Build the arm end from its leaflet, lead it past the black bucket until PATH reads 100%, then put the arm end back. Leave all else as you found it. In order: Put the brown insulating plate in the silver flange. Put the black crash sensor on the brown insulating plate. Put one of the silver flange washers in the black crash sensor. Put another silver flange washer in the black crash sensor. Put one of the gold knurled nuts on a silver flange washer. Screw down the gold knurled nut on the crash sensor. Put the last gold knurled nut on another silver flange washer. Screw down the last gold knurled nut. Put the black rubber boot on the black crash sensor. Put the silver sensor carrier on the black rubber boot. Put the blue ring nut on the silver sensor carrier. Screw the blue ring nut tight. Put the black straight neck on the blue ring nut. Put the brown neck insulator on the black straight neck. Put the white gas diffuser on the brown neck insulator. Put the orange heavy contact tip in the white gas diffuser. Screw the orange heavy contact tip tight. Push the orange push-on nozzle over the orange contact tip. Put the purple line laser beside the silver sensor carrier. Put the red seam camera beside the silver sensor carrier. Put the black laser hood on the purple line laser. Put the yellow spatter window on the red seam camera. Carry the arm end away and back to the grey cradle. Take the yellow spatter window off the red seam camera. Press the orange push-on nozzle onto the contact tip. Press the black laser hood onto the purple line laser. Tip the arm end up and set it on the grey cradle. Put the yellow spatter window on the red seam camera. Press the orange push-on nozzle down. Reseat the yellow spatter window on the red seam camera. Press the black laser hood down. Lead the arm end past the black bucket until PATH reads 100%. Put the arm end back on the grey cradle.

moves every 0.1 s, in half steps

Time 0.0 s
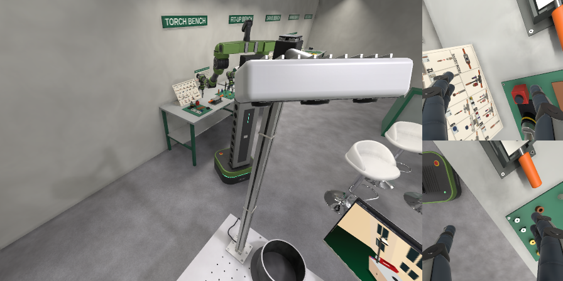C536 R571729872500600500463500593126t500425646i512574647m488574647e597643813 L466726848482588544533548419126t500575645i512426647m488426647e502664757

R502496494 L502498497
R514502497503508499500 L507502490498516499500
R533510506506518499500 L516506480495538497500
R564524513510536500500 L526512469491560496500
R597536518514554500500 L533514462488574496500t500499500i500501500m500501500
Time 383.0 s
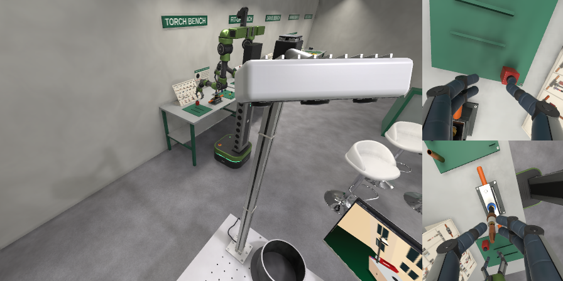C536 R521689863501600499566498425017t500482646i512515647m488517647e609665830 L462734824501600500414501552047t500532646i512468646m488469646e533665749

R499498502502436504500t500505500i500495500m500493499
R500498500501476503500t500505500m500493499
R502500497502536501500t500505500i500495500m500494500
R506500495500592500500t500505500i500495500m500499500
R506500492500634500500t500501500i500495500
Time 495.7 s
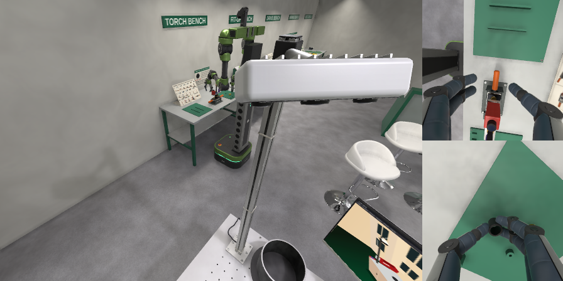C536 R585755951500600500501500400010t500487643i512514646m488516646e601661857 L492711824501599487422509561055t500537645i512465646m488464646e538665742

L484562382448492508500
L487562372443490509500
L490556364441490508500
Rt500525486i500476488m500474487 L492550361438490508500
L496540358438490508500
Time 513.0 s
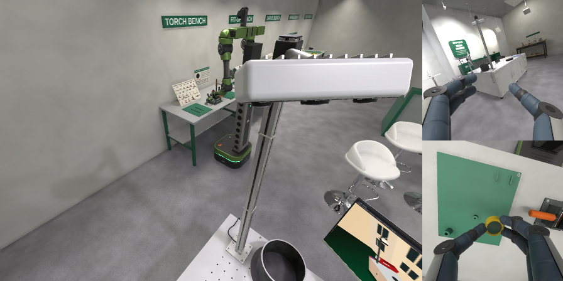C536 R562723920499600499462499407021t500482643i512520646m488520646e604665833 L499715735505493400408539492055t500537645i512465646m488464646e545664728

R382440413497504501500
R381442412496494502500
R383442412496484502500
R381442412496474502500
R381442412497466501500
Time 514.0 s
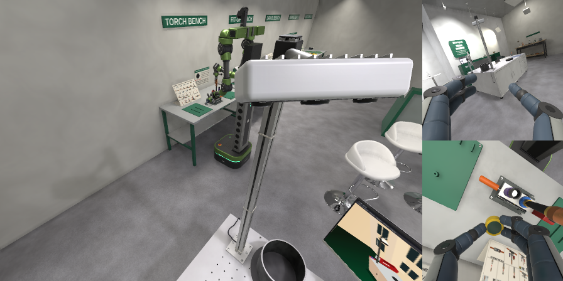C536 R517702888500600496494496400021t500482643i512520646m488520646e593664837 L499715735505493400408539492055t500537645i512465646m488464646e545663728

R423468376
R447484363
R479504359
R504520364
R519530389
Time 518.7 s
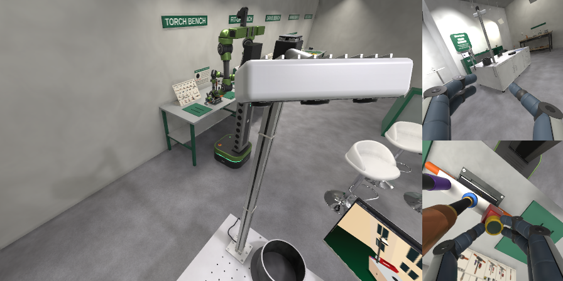C536 R509714851500600495501495400025t500479644i512521646m488521646e596665831 L498715737514504401409540489055t500537645i512465646m488464646e546664730

Rt500497500i500504500m500503500 L479492544571440513500
Rt500492501i500508500m500508500 L476490545575436518500
L475488543576432521500
R503496499t500494501 L475488543572430523500
R503476499 L474486541569426523500
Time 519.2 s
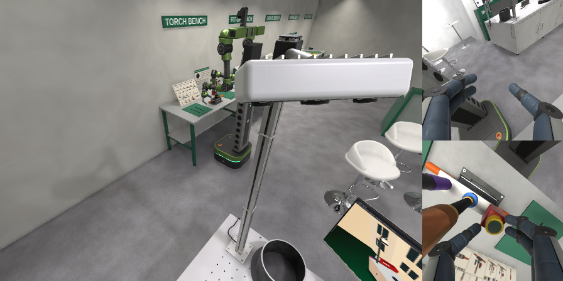C536 R509714851500600494501494400041t500471645i512529646m488529647e595665831 L495715746548550428413540470055t500537645i512465646m488464646e547664735

R503456495t500498500 L475486539565422526500
R503442478 L477488540562420523500
R509442452500498500500t500498500i500501500m500501500 L478488543557416523500
R521448427500492500500 L479490544555414519500
R542454415502482501500 L478490546553412515500
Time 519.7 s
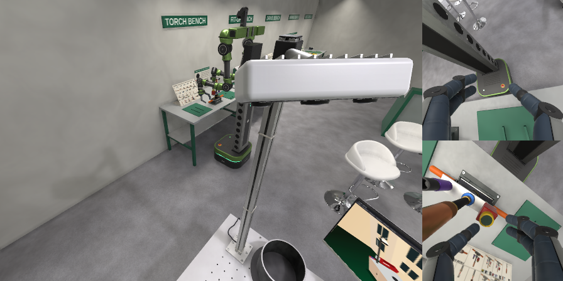C536 R510705846500600495502495400045t500469645i512531646m488530647e596665831 L491714755562577485430545445055t500537645i512465646m488464646e548664740

R574464435503466499500 L479490548551410511500
R604474465504452501500 L479490551550408505500
R623482502504442501500 L480490554547408499500
R631488525504438501500 L480490557546408493500
R629492538503438502500 L479492558544408486500
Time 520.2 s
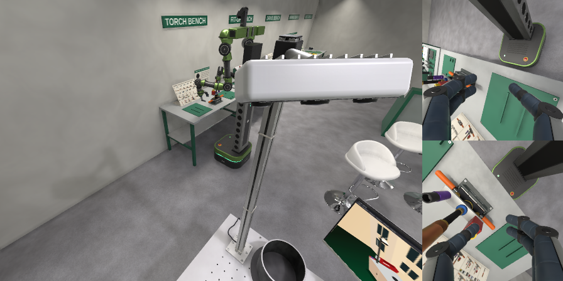C536 R528700839500600497530497405045t500468645i512531646m488531647e616665832 L486712767550574545467565431055t500537645i512465646m488464646e550664743

R622494541503442502500 L478492560544408482500
R604502536503452502500 L476494559544410475500
R584510527503466502500 L475494561546412469500
R555512516503480502500 L474494562546414461500
R530510506502490501500 L473492564547416457500
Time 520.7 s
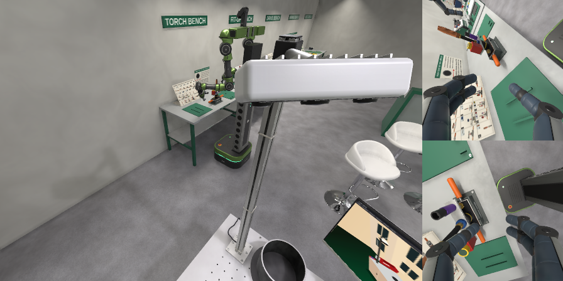C536 R547701845500600499557499418045t500468645i512531646m488531647e642658830 L481710780521548585517584448055t500537645i512465646m488464646e552664746

L473492564547420453500
L473492564548422448500
L473492567550426445500
L473492567551430440500
L476490566553434437500
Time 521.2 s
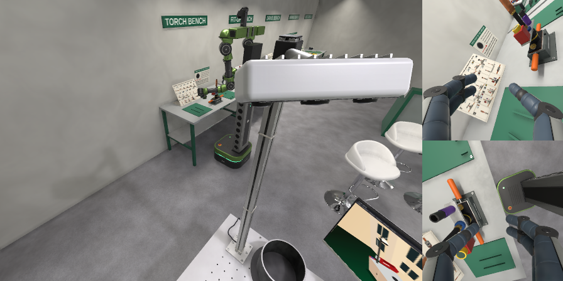C536 R548701846500600500559500419045t500468645i512531646m488531647e644657830 L475708793484518597561579495055t500537645i512465646m488464646e556663746

L476488566554438436500
L477488564554440433500
L476486566555444431500
L476486566556446429500
L477486564555448431500
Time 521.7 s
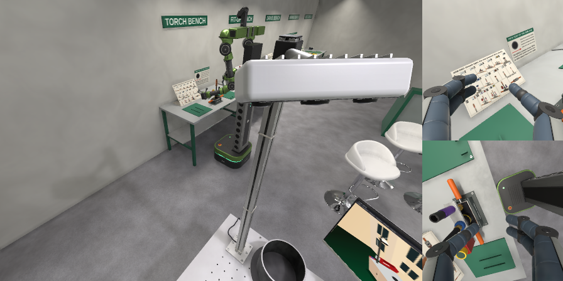C536 R548701846500600500559500419045t500468645i512531646m488531647e644657830 L469705806450500587580540546055t500537645i512465646m488464646e560662743

L481488555548456438500
L486494544536466447500
L492496529524480465500
hold
L500500507505496493500
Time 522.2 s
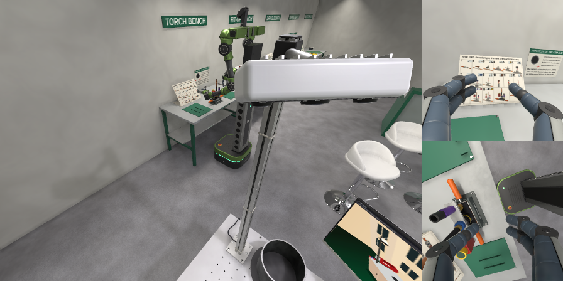C536 R548701846500600500559500419045t500468645i512531646m488531647e644657830 L465704813432500574574501568055t500537645i512465646m488464646e562662737

hold
hold
hold
B500500501
B496494503
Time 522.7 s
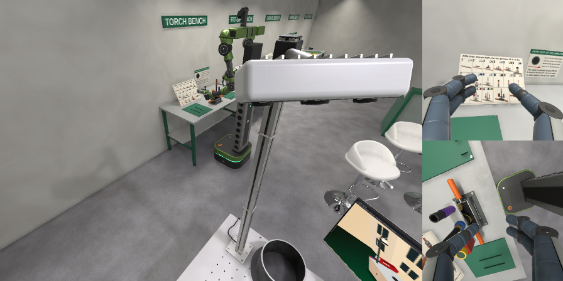C536 R548701846500600500559500419045t500468645i512531646m488531647e644657830 L465704814432500573573500568055t500537645i512465646m488464646e562662736

B489484507
B481472511
R512498504 B474462516
B469453519
B466447521
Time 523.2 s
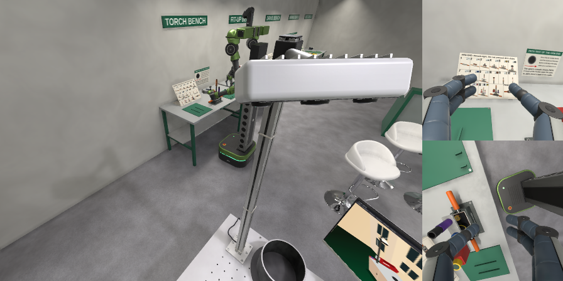C536 R565701850500600500563500422045t500468645i512531646m488531647e659657838 L484704814428500570570500572055t500537645i512465646m488464646e581661740

B464445522
B464446522
B467450521
B472457518
B477465514
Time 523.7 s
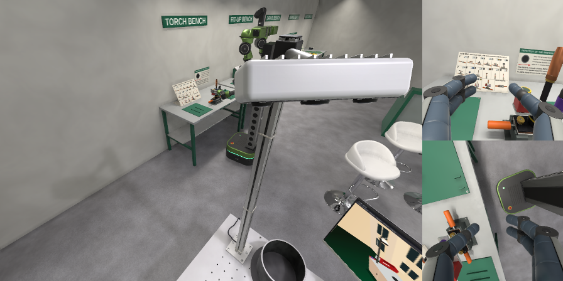C536 R589701859499600499568500427045t500468645i512531646m488531647e683657853 L511703817423500564564501577055t500537645i512465646m488464646e612662750

B484476510
B491487505
hold
hold
hold
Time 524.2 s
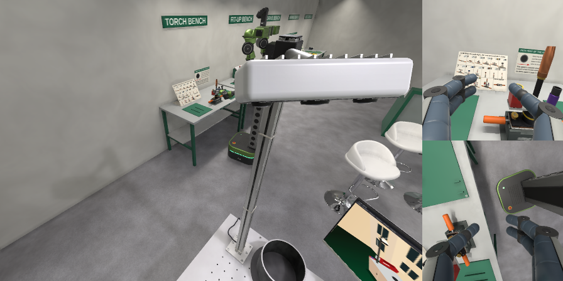C536 R592701860500600500569500428045t500468645i512531646m488531647e689657858 L514704817423500563563500577055t500537645i512465646m488464646e620662753

hold
hold
hold
hold
hold
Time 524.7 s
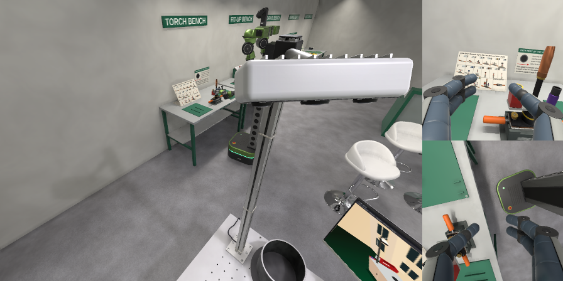C536 R593701860499600500569500428045t500468645i512531646m488531647e689657857 L515703817423500563563500577055t500537645i512465646m488464646e621662753

hold
hold
R500504500 L500504500
R503516499e500516500 L503514499e500516500
R503532499e500534500 L503532499e500532500
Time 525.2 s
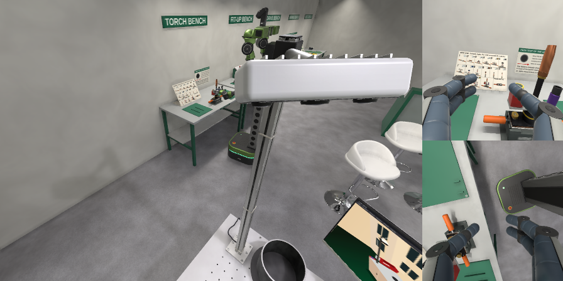C536 R592703860500600500569500428045t500468645i512531646m488531647e690657857 L515705817423500563563500577055t500537645i512465646m488464646e620662753

R503550499e500550500 L501550498e500550500
R500564500e500558500 L500564500e496558502
R498568499e500560500 L500568500e494562501
R500570500e500560500 L500570500e494562501
R500564500e500560500 L501566498e497560501
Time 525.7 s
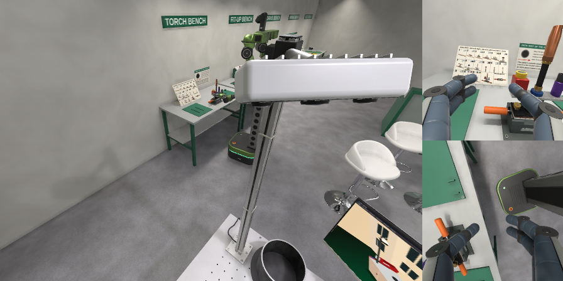C536 R592715860500600500569500428045t500468645i512531646m488531647e690668857 L515717817423500563563500577055t500537645i512465646m488464646e620672753

R501560498e500560500 L501562498e500560500
R501558498e500560500 L501556498e502560501
R501558498e500560500 L500556500e501560498
R500558500e500560500 L500558500e500560500
R500558500e500560500 L500558500e500560500
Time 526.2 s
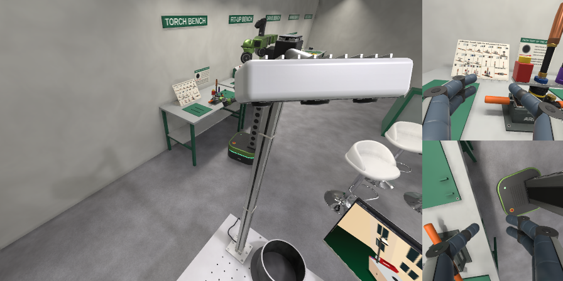C536 R592726860500600500569500428045t500468645i512531646m488531647e690679857 L515728817423500563563500577055t500537645i512465646m488464646e620683753

R500556500e500560500 L501556498e503560499
R501548498e498560499 L501548498e506558499
R501534498e498548499 L501534498e506544499
hold
hold
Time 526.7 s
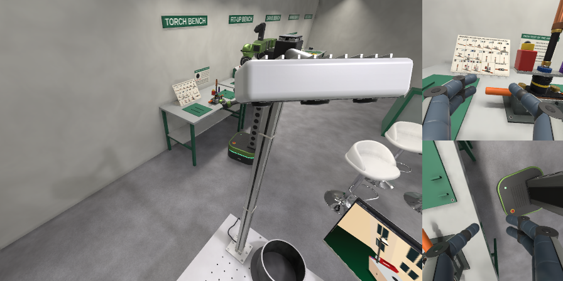C536 R592733860500600500569500428045t500468645i512531646m488531647e690689857 L515735817423500563563500577055t500537645i512465646m488464646e621693753

hold
hold
R485506511504502505500 L504496519503500502500
R467510523509504511500 L508490542505498506500
R440518541518506520500 L519484574510498510500
R417522552525506527500 L532486598512498508500
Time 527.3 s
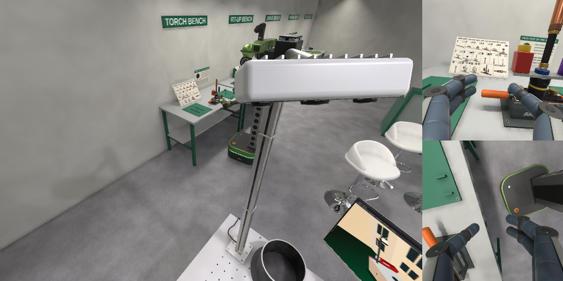C536 R588735863495600503568505427045t500468645i512531646m488531647e688690856 L516734822422497563563500578055t500537645i512465646m488464646e619694751

R402524561530504531500 L547496611509498504500
R394522565532500534500 L562510614
R390520565534496536500 L576526608498500496500
R386518562534492536500 L580536599492502494500
R382516557535486534500 L573536577490504493500
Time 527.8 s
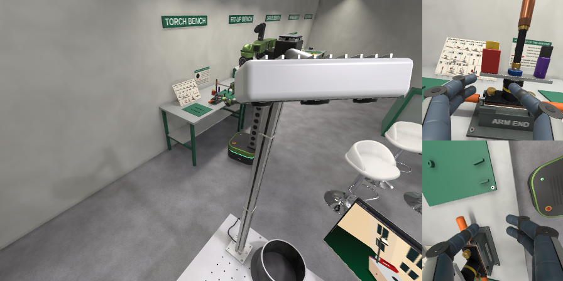C536 R568739875475594523563534430045t500468645i512531646m488531647e679693854 L526736842421494561562498579055t500537645i512465646m488464646e611694742

R384516551534482531500 L557530554490504493500
R402514539531482526500 L540522533492504494500
R426510526524482519500 L528514519
R451506515516486511500 L516508511
R471504507510490507500
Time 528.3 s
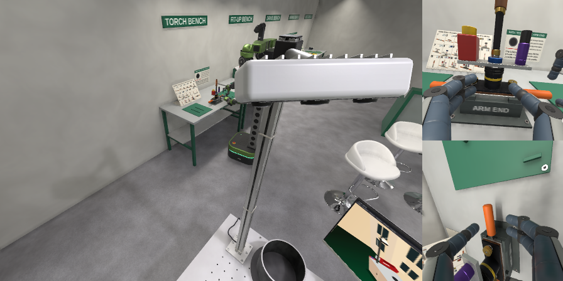C536 R550741883458584535563555445045t500468645i512531646m488531647e670696853 L534740850422500563563500578055t500537645i512465646m488464646e607695740

R483502503
R492502502
L503500499
hold
hold
hold
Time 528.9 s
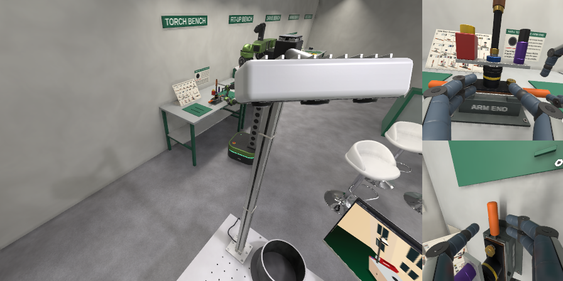C536 R548742884456582536564557448045t500468645i512531646m488531647e669696852 L535741850422500563563500578055t500537645i512465646m488464646e606695740

R501498498502500501500
hold
hold
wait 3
R502500501 L502498501
L502498504
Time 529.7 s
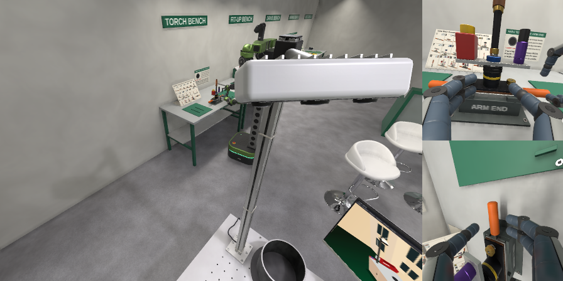C536 R548741884456582537563557448045t500468645i512531646m488531647e669696853 L535741850422500563563500578055t500537645i512465646m488464646e606695740

hold
hold
hold
hold
R494516505 L485498511
R485534511 L468498524
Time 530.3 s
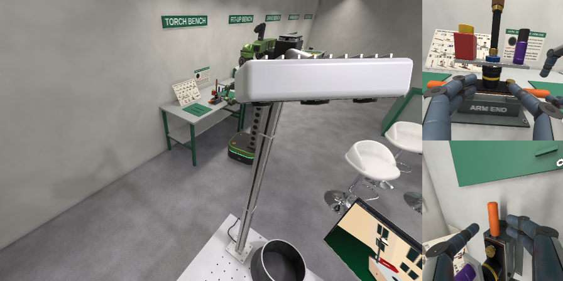C536 R547742884456582537563557448045t500468645i512531646m488531647e669696852 L534741851422500563563500578055t500537645i512465646m488464646e606695740

R477548518 L453498536500502500500
R474552521497500501500 L447498541
R476546520 L446498543
R480538515 L447500541
R488524511 L455498537
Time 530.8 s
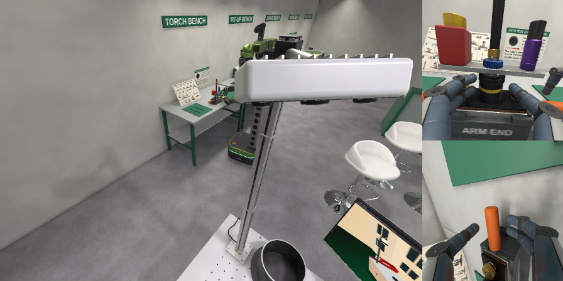C536 R542751888456582536563557448045t500468645i512531646m488531647e663697852 L524741859423500564564500577055t500537645i512465646m488464646e601697750

L465498529
L477498518
hold
hold
Rt500504500i500496500m500496500 Lt500496500i500504500m500504500
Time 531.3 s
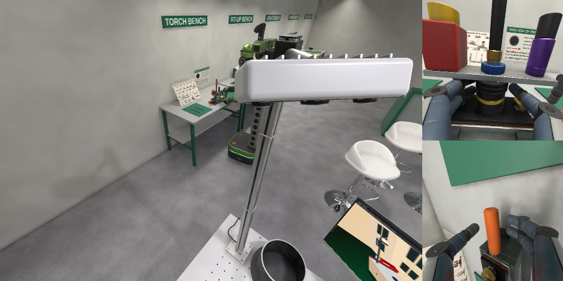C536 R542753888456582536563557448045t500468645i512531646m488531647e662697852 L520740862423500564564500577055t500537645i512465646m488464646e598697754

Rt500505500m500495500 Lt500495500m500505500
Ri500496500 Li500505500
Rt500505500i500496500m500495500 Lt500495500i500501500m500505500
Rt500505500i500496500m500495500 Lt500495500i500499500m500505500
Rt500505500i500496500m500495500 Lt500495500m500500501
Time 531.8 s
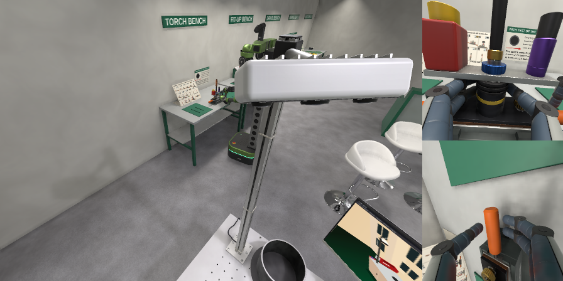C536 R542753888456582536563557448031t500476645i512525646m488524646e662697852 L520740862423500564564500577045t500530645i512467646m488469647e598697754

Rt500505500i500496500m500495500 Lt500495499i500505499m500504499
Rt500505500i500496500m500495500 Lt500483494i500517496m500515496
Rt500505500i500496500m500495500 Lt500472488i500527493m500525492
Rt500505500i500496500m500495500 L501498498500500500500t500469486i500528492m500527491
Rt500499500i500496500m500501500 Li500528491m500528491
Rt500499500i500496501m500500499 L504498498t500470487
